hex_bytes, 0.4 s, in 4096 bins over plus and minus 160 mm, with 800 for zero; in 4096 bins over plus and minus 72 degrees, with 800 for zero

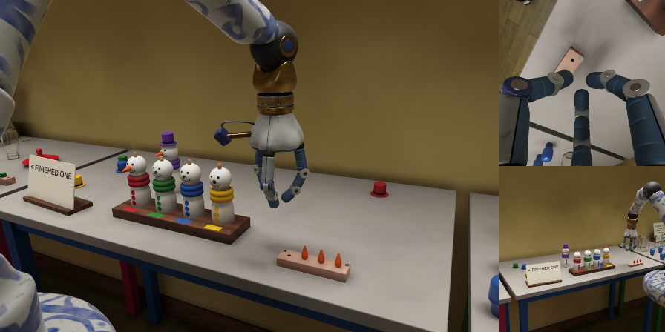R 39 265 631, 1 100 1, 37 -1 93, 16, tips 0 -20 145, 12 7 145, -12 7 145. Base. Camera 392, -1 31 95, 100 4 0

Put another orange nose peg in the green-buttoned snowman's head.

5E0756A5B8128007E8D4680080C802800800800800800800800800800
